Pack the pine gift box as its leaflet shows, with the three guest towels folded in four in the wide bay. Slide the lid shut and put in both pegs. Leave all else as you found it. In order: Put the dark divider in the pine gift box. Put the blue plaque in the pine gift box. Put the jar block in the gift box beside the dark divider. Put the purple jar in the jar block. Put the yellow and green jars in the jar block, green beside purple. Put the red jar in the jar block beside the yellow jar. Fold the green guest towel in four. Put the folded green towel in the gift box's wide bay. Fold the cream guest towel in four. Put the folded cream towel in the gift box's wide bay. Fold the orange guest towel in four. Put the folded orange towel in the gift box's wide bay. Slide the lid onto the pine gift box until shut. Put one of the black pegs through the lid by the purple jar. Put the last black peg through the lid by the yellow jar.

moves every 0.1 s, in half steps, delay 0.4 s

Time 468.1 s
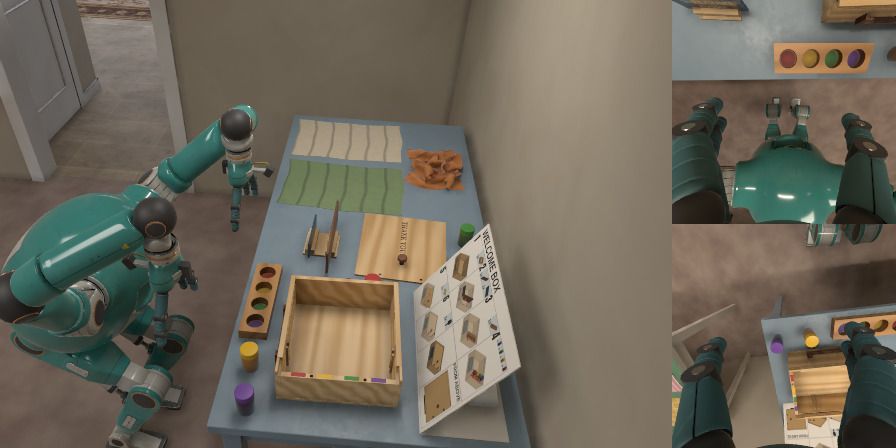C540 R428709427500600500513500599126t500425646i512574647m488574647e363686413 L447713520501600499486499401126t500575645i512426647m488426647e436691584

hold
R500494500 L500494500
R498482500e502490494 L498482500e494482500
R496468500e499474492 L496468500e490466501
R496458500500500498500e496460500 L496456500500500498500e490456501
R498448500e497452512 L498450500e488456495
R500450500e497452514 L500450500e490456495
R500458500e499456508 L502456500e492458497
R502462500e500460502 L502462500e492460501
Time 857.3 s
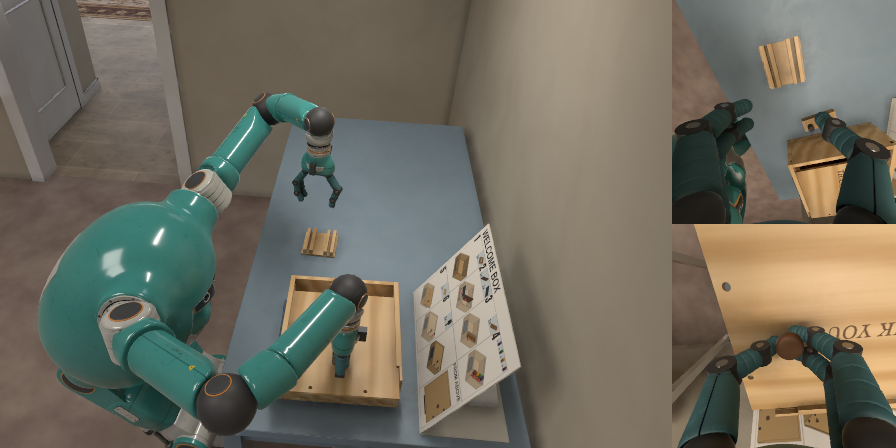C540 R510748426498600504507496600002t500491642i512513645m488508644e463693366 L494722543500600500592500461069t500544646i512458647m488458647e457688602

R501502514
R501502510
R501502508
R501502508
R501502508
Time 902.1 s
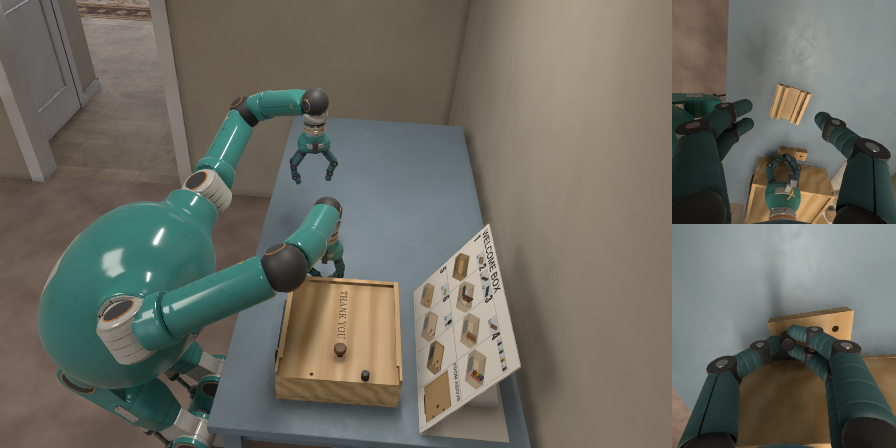C540 R500765507499600500600501494005t500490643i512512645m488511645e480687438 L490722568500600500599500513069t500544646i512458647m488458647e439696611

R500482500
R500484500
hold
R500498500
hold
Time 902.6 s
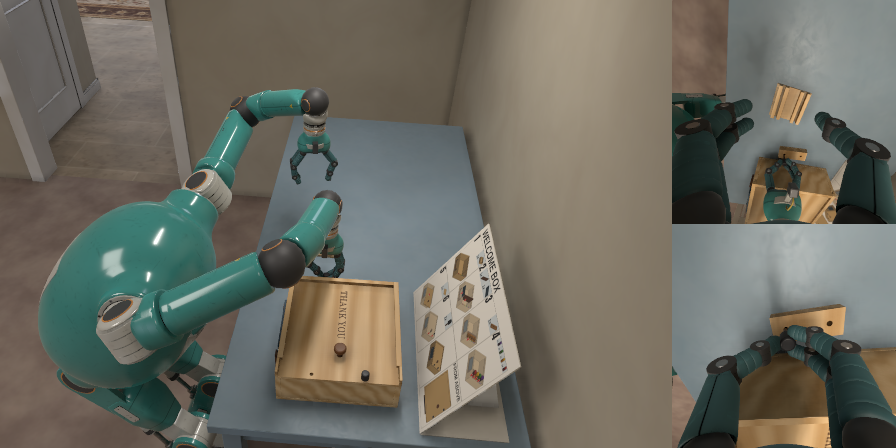C540 R500760507499600500600501494005t500490643i512512645m488511645e479684437 L490722568500600500599500513069t500544646i512458647m488458647e439696611

hold
R500486500
R500472500
R500456500
R498444500
R498436500e484470501
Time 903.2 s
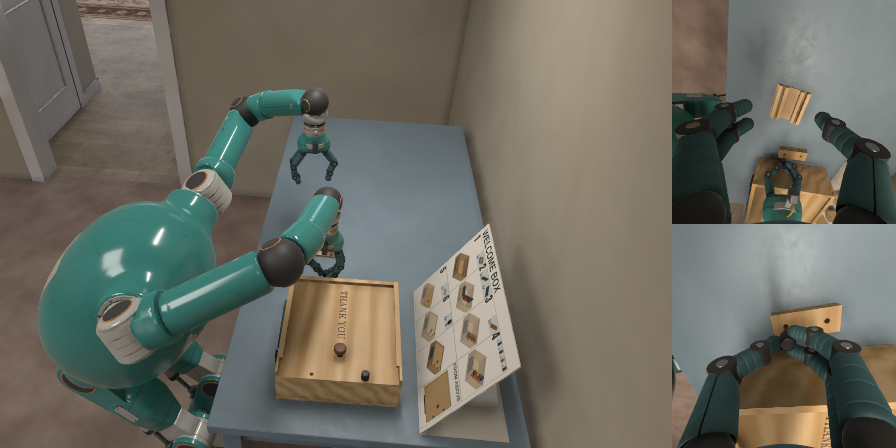C540 R500758507499600500600501494005t500490643i512512645m488511645e479683437 L490722568500600500599500513069t500544646i512458647m488458647e439696611

R498434500e482468503
R498436498
R499442490
R498460472
R496474452e508496449
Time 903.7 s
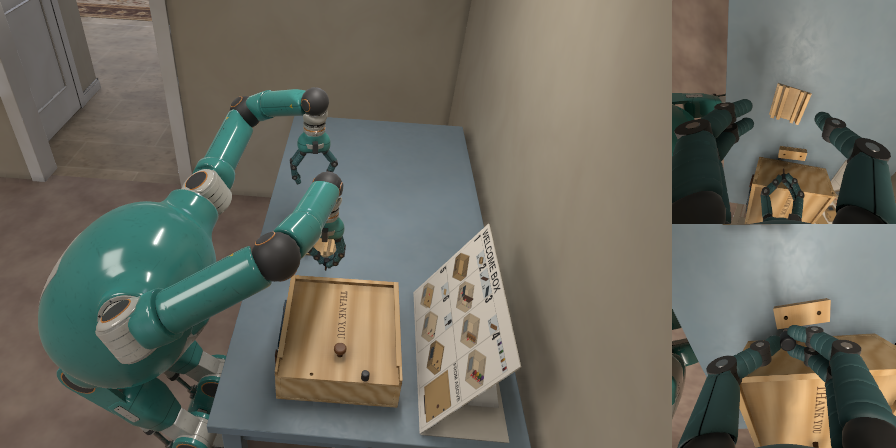C540 R500745507500600500600500494005t500490643i512512645m488511645e476678437 L490722568500600500599500513069t500544646i512458647m488458647e439696611

R495488434
R494498424500500498500
R494500420
R494500420
R494500422498500500500
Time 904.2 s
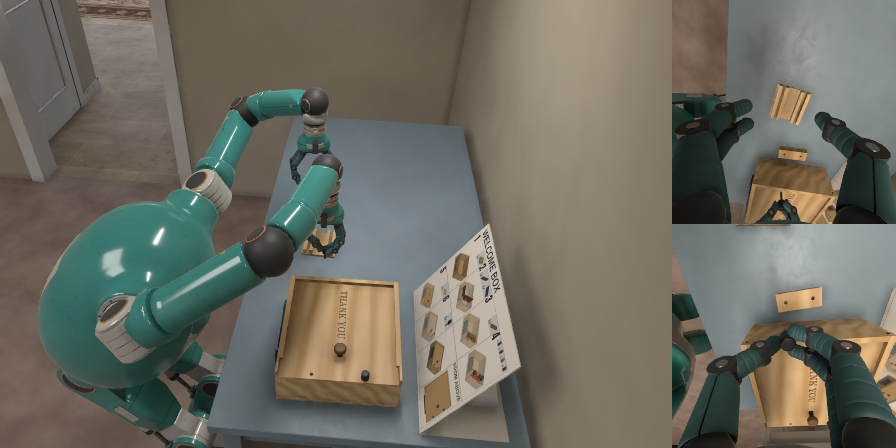C540 R499732502500600500600500494005t500490643i512512645m488511645e474673431 L490722569500600500599500513069t500544646i512458647m488458647e439696611

R494500420e482492427
R494500420498500498500
R494500420
R494500420
R494500420500500500500
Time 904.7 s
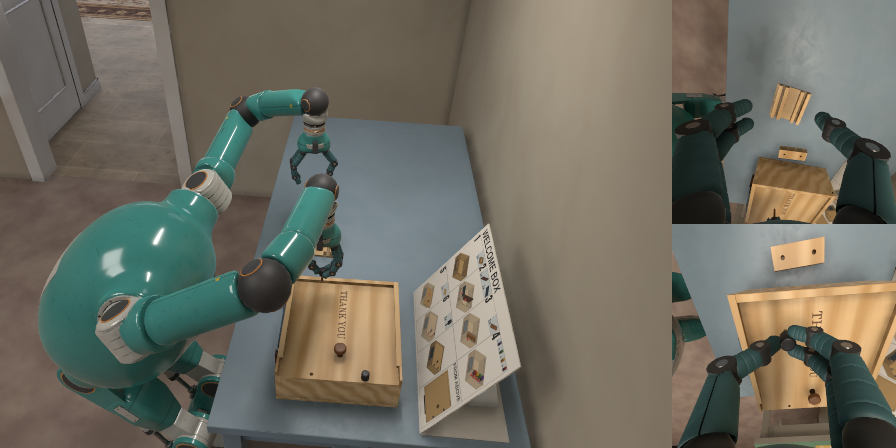C540 R498731480501600500600499494005t500490643i512512645m488511645e474672409 L490722568500600500599500513069t500544646i512458647m488458647e439696611

R492500420e468506430
R492500420e462504433
R494500420498500498500
R494500422
R494502430
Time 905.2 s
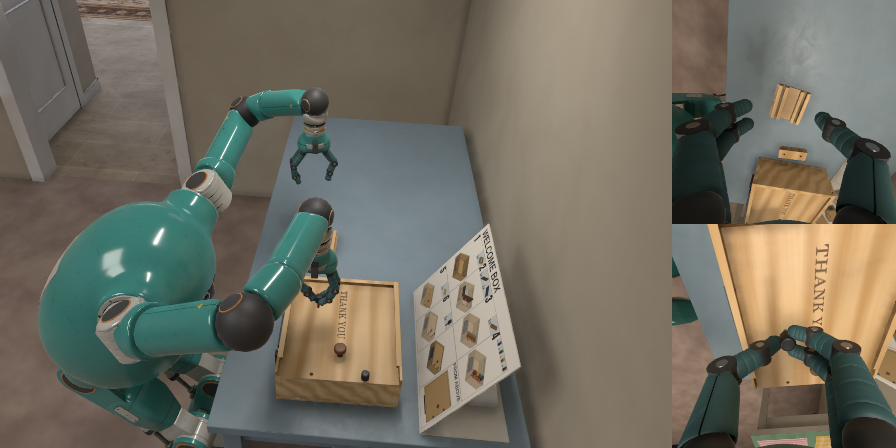C540 R496731458503600500600497494005t500490643i512512645m488511645e468673388 L490722568500600499599500513069t500544646i512458647m488458647e439696611

R495506438500500500500
R498510448
R500514456
R501518460i500481491
R499520464
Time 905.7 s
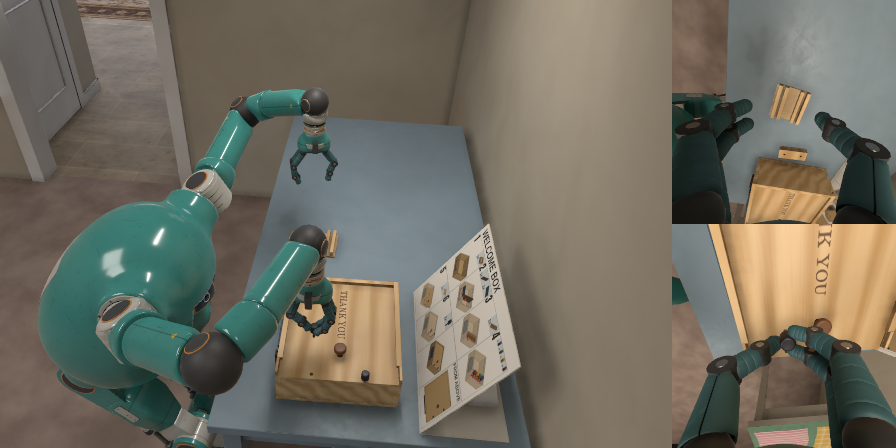C540 R494732437504600500600496494005t500490643i512512645m488511645e457676371 L490722568500600500599500513069t500544646i512458647m488458647e439696611

R500520474
R501520484e491504491
R502520494
R500518498
R500512500
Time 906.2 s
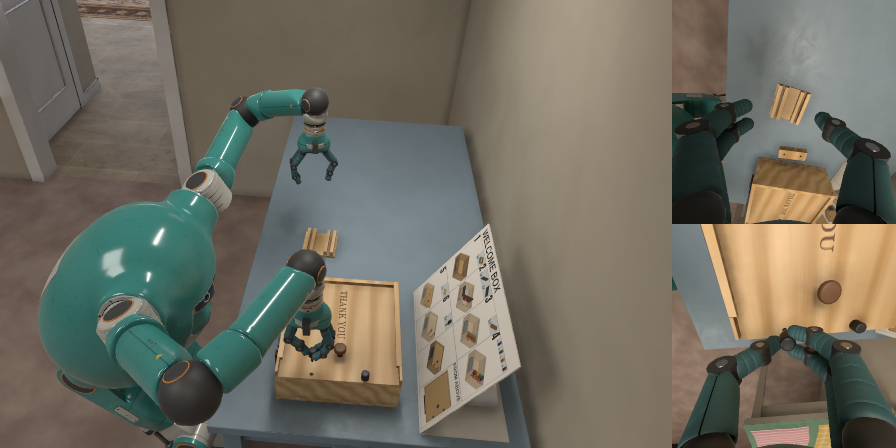C540 R494736425504600500600496494005t500490643i512512645m488511645e451680362 L490722568500600500599500513069t500544646i512458647m488458647e439696611

hold
hold
R500502500
R498504500
R498506500
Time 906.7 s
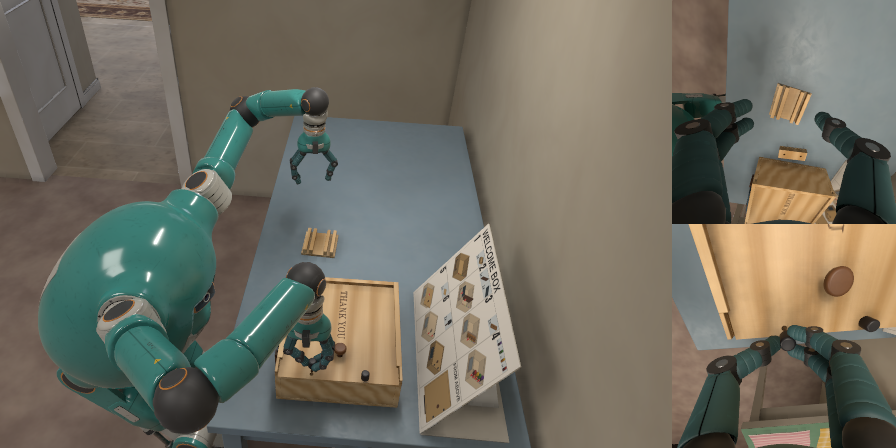C540 R494740422504600499600496494005t500490643i512512645m488511645e450682360 L490722568500600500599500513069t500544646i512458647m488458647e439696611

R498506500
R498506502
R500506502
R500504500
hold
hold
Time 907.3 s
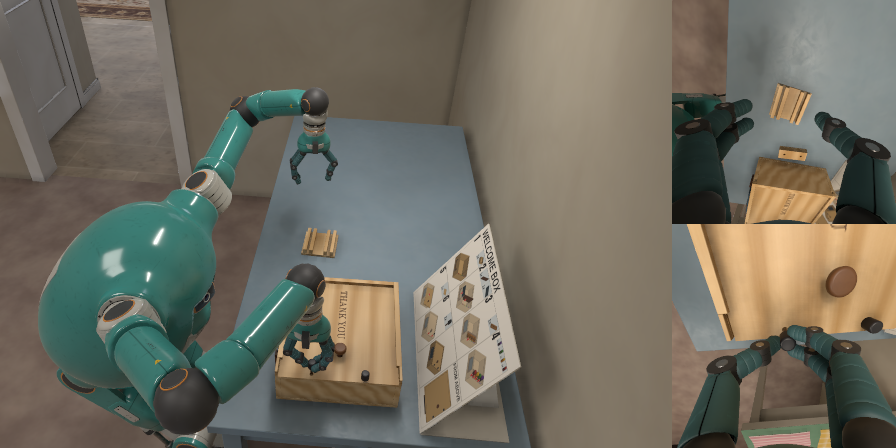C540 R494742423504600499600496494005t500490643i512512645m488511645e450682360 L490722568500600500599500513069t500544646i512458647m488458647e439696611

hold
R500502500t500521488i500479489m500482491
R500506500t500522488m500481491
R500508500i500478489
R500506500
R500506500
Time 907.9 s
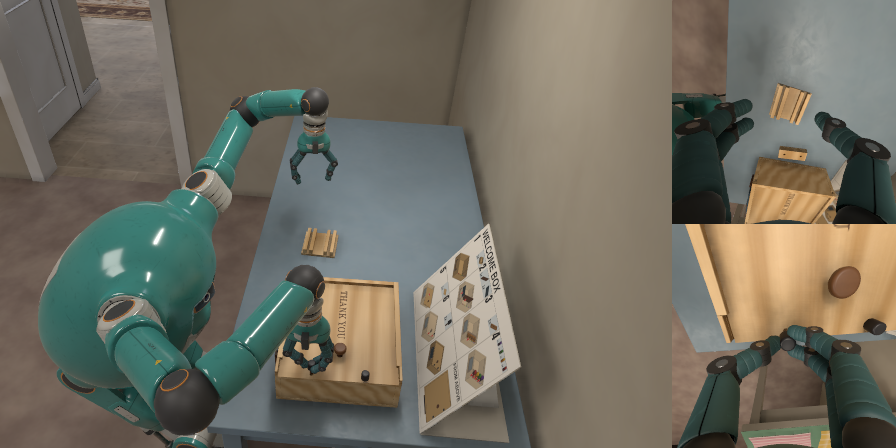C540 R493742423504600499600496494005t500490643i512512645m488511645e450682360 L490722568500600500599500513069t500544646i512458647m488458647e439696611

R500508500
R500508500
R500508500
R500506502
hold
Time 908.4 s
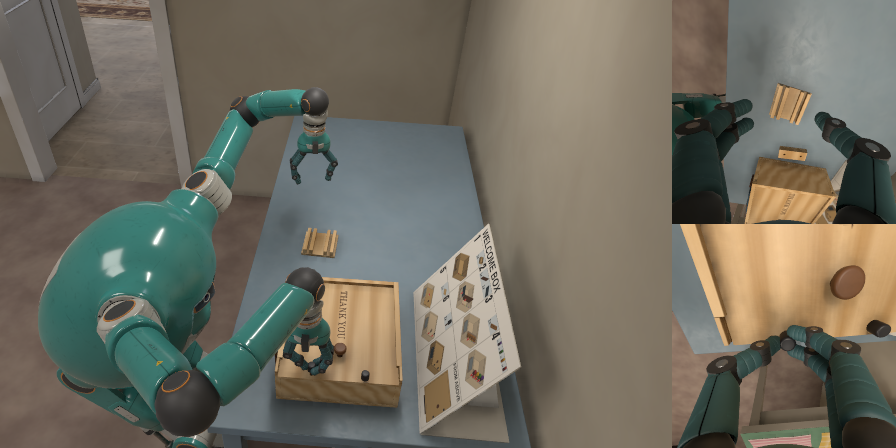C540 R493744423504600499600496494004t500490643i512511645m488511645e451683360 L490722568500600500599500513069t500544646i512458647m488458647e439696611

hold
R500504500
R500508500
R500510500
R500510502
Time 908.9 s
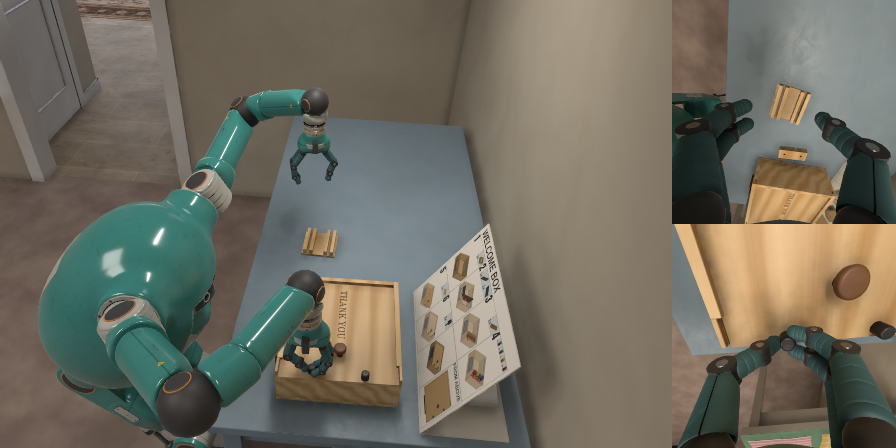C540 R494745423504600499600496494004t500490643i512511645m488511645e451683360 L490722568500600500599500513069t500544646i512458647m488458647e439696611

R500510502
R500508502
R500510502
R500514502
R500516502
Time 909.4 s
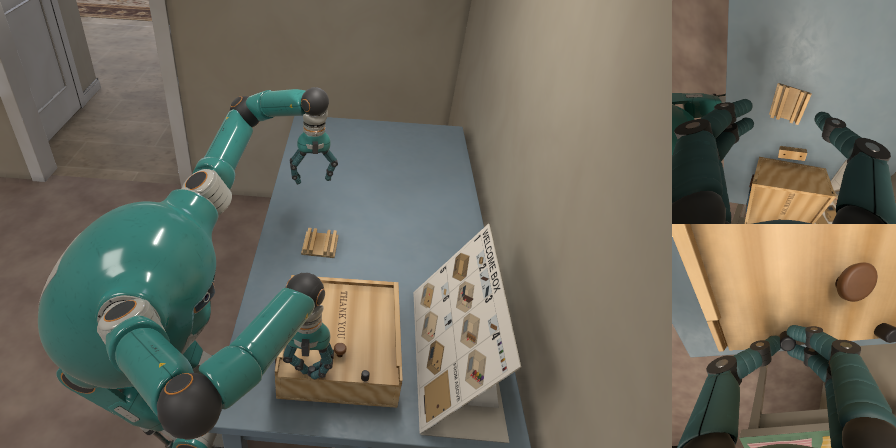C540 R494748423504600499600496494004t500490643i512511645m488511645e451684360 L490722568500600500599500513069t500544646i512458647m488458647e439696611

R500518502t500523487i500481491
R500522502
R502524502
hold
hold
hold
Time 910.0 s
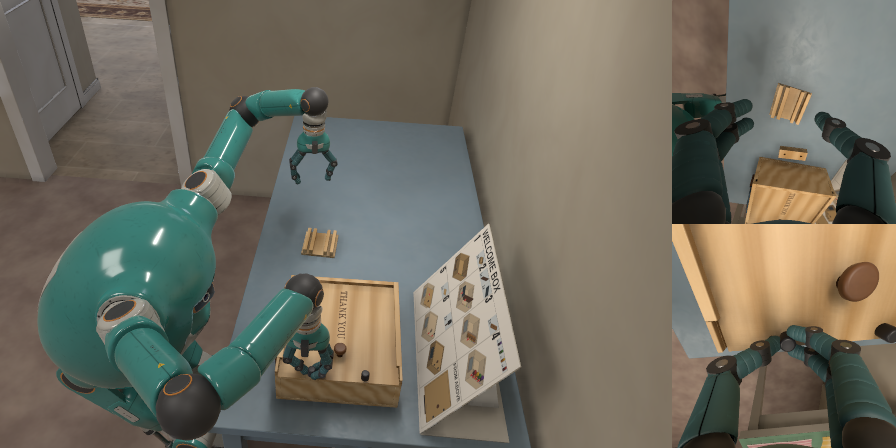C540 R493748423505600499600495494004t500490643i512511645m488511645e451684359 L490721568500600500599500513069t500544646i512458647m488458647e439696611

hold
hold
R502518502
R502512502
R502506502
R500502502
R500502502
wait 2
Rt500518491i500485493m500485493
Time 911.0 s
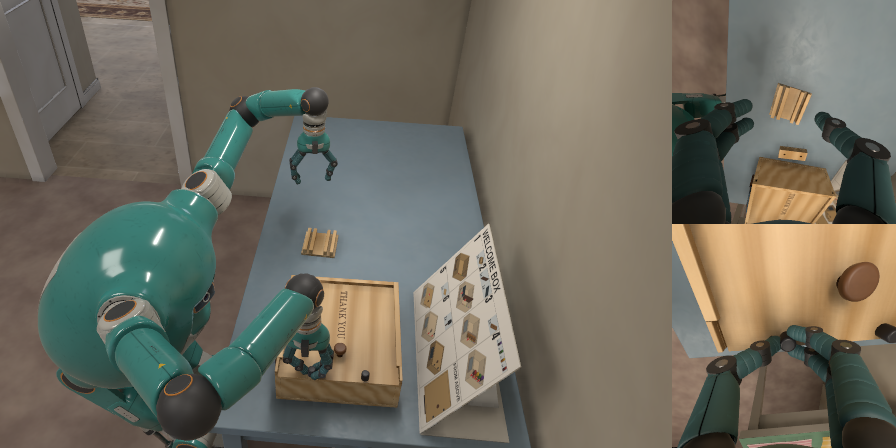C540 R493748423505600499600495494004t500490643i512511645m488511645e451685359 L490722568500600500599500513069t500544646i512458647m488458647e439696611

Rt500512494i500489495m500489495
Rt500507498i500494498m500494498
Rt500504499i500496499m500497499
R502500502t500502500i500498500m500499500
Rt500501500i500499500m500499500
R500500500t500499500i500500499m500501500
R500498500i500501500
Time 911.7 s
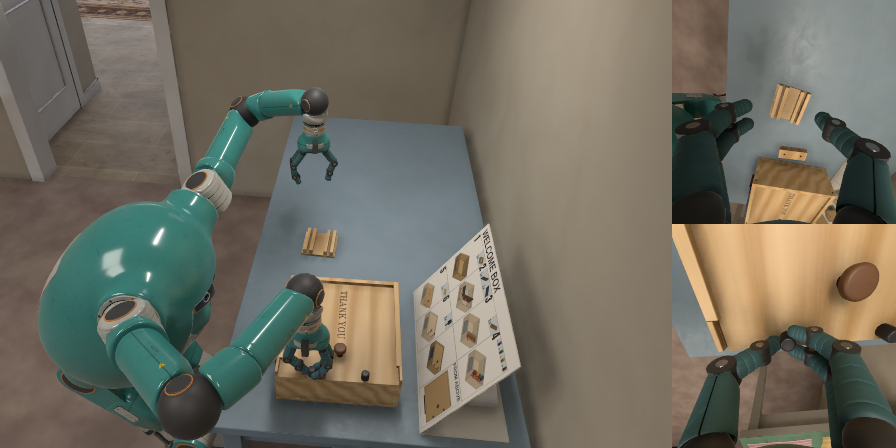C540 R493748423505600499600495494005t500489643i512512645m488511645e451684359 L490721568500600500599500513069t500544646i512458647m488458647e439696611

Rt500499500m500501500
R500496500
R500496500i500501500
Rm500501500
hold
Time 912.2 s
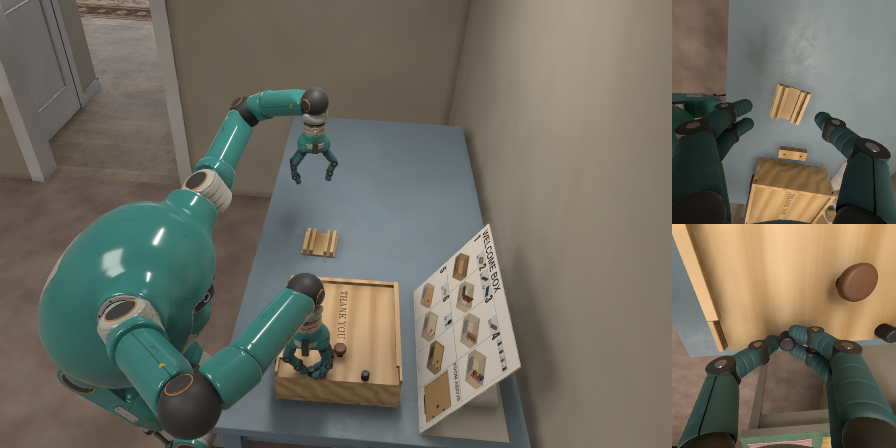C540 R493747423504600500600496494009t500487644i512513646m488513646e451684360 L490722568500600500599500513069t500544646i512458647m488458647e439696611

hold
R500504500t500504499i500495499m500496499
R500506500t500512495i500490496m500490496
R500508500t500519491i500484494m500484494
R500508500t500518491i500485494m500485494e498496500
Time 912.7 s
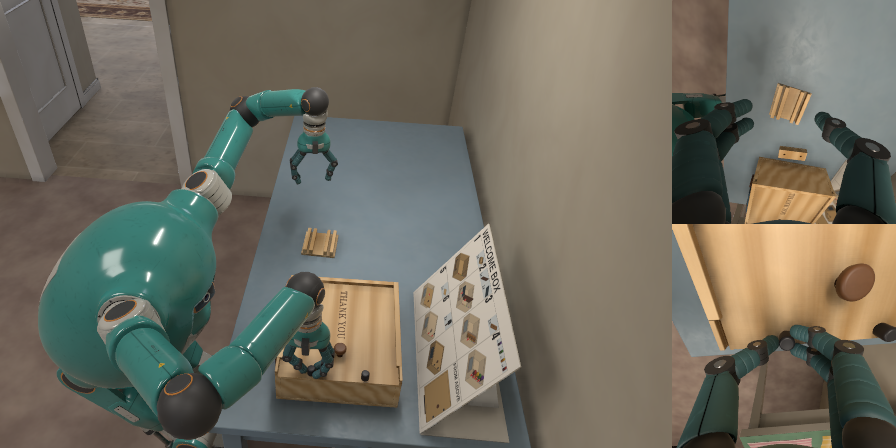C540 R493747423504600500600496494011t500486644i512515646m488514646e451684360 L490722568500600500599500513069t500544646i512458647m488458647e439696611

R500508500t500518491m500485494
R502510500
R502514500
R502516500
hold
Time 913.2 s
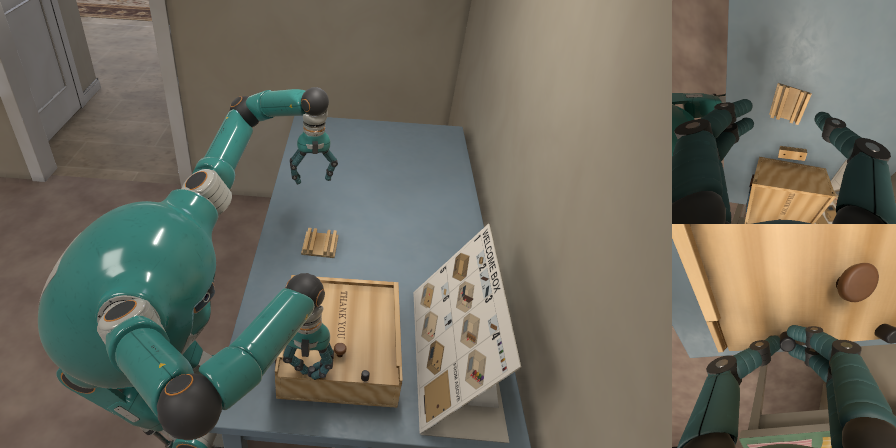C540 R493748423505600500600495494005t500489643i512511645m488512645e451684360 L490722568500600500599500513069t500544646i512458647m488458647e439696611

R502516500
R502516500500500500500
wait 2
R502512500
R502510500
R502506500
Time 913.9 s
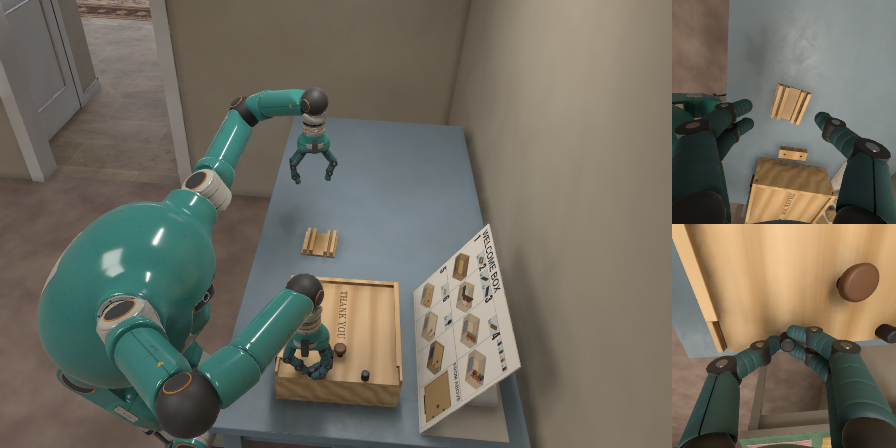C540 R493748423505600500600495494005t500489643i512511645m488512645e451684360 L490721568500600500599500513069t500544646i512458647m488458647e439696611

R502504500t500513494i500489496m500489496
Rt500505498i500496499m500496499
Rt500499500i500501500m500501500
R500504500t500498500i500502500m500502500
Rt500497500i500503500m500503500
Rt500496500i500504500m500504500
Rt500490501i500509500m500508500
Rt500487503i500510501m500509501
Rt500486503i500508501m500506501
Rt500486504i500503501
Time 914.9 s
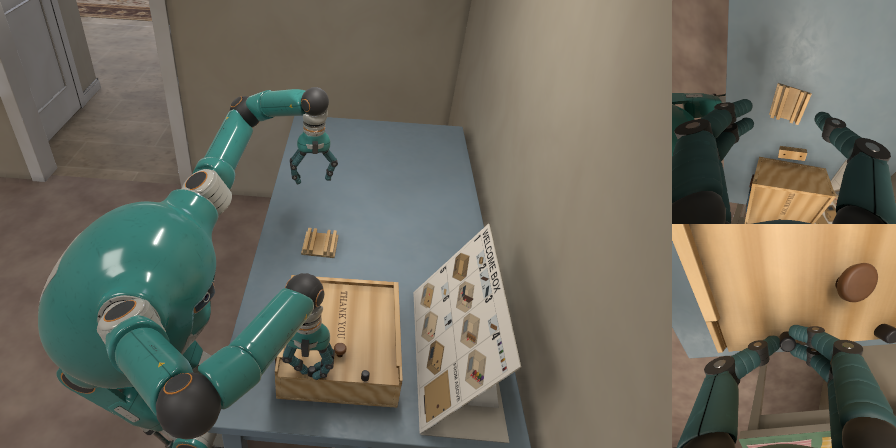C540 R494748423505600500600495494009t500488643i512514645m488514646e451684360 L490722568500600500599500513069t500544646i512458647m488458647e439696611

Rt500487503
Rt500488503
R498506500t500489503
Rt500490503
hold
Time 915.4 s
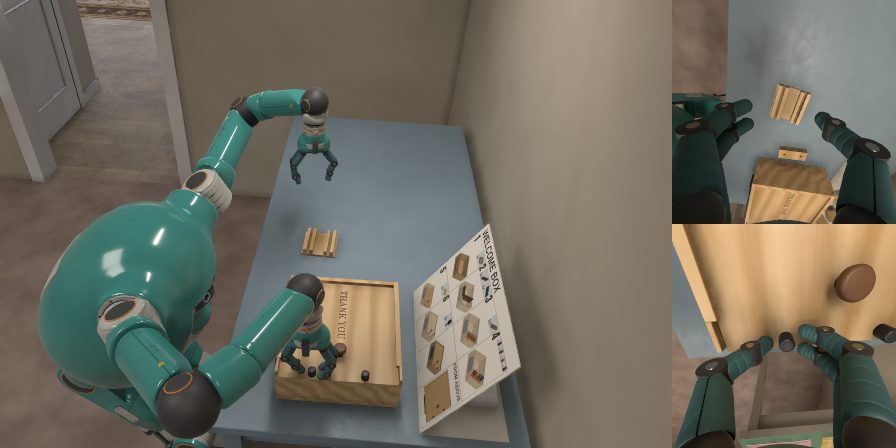C540 R494747423505600500600495494027t500479644i512524646m488523646e451684360 L490722568500600500599500513069t500544646i512458647m488458647e439696611

R496506500t500492502m500501500
R496496500t500493502
R496484498t500492502i500502500m500502500
R498466498t500499500
R498454500t500503499i500503500m500503500
R494452496t500505498m500502500
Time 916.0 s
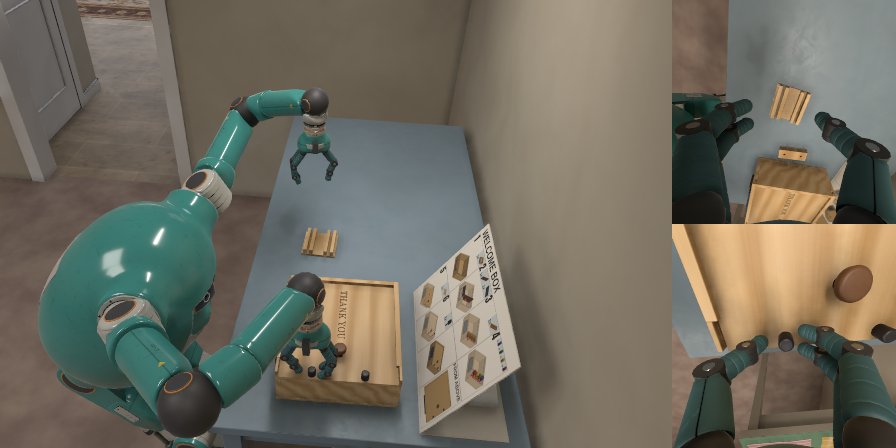C540 R494747423505600500600495494034t500472646i512523647m488523646e451684360 L490722568500600500599500513069t500544646i512458647m488458647e439696611

R487456491500498500500t500501499i500504500m500505500
R474460482500496502500
R462464473t500497500i500505500m500505500
R451468466500496502500t500496500i500505500m500504500e452494476
R447470462500494504500
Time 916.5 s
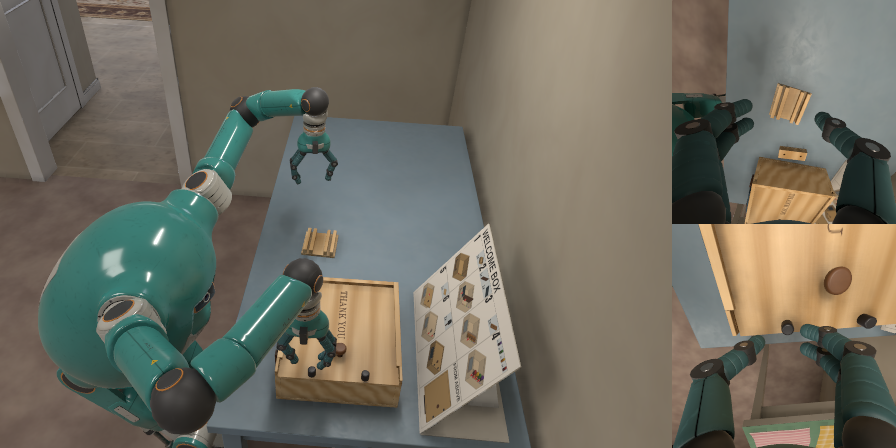C540 R493737422505600500600495494038t500471646i512526647m488526647e449681360 L490722568500600500599500513069t500544646i512458647m488458647e439696611

R443470461500494504500t500494500i500506500m500505500
R443472461498496504500t500496500i500504500
R443472461498496504500t500493500i500507500m500507500
R445470462500494504500t500497500i500503500m500504500
R449472464500496504500t500494500i500506500m500506500
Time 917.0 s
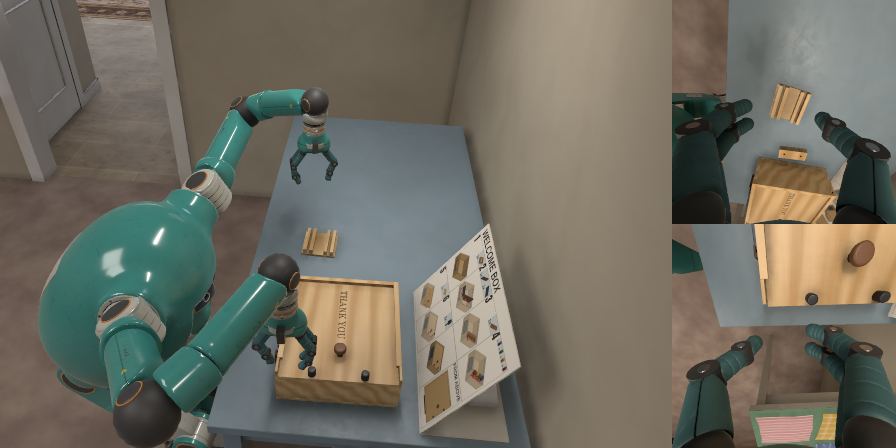C540 R481727414503600500600497499048t500467646i512532647m488532647e438680354 L490722568500600500599500513069t500544646i512458647m488458647e439696611

R457478469498496504500t500497500i500504500
R468484477t500495500i500505500m500505500
R479490486500498502500t500497500
R489494493
hold
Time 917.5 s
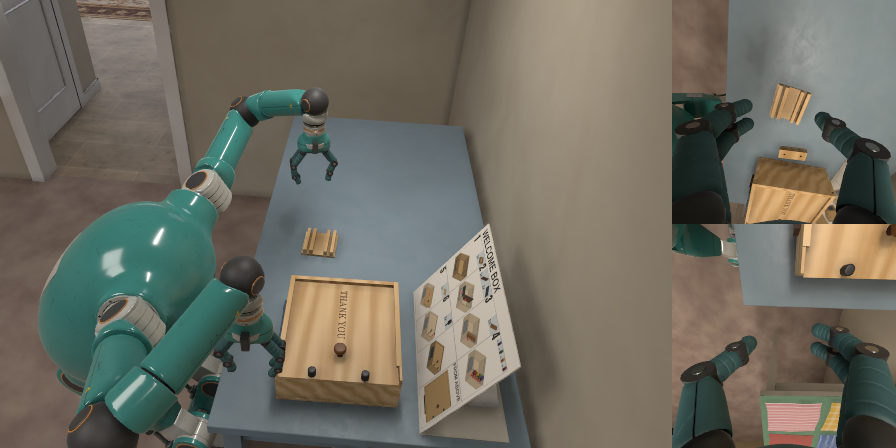C540 R466719403501600500600499503062t500460646i512539647m488539647e424684347 L490722568500600500599500513069t500544646i512458647m488458647e439696611

R500500500
hold
hold
hold
hold
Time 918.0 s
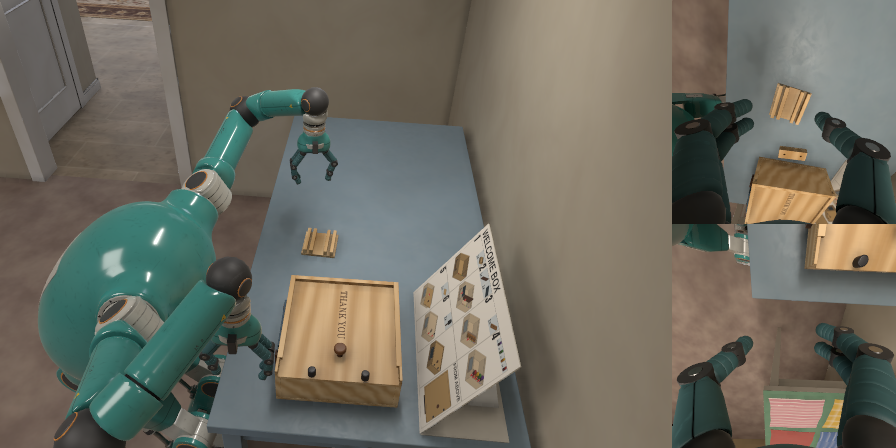C540 R462717401500600500600500504069t500456646i512543647m488543647e419686345 L490722568500600500599500513069t500544646i512458647m488458647e439696611

hold
hold
hold
hold
hold
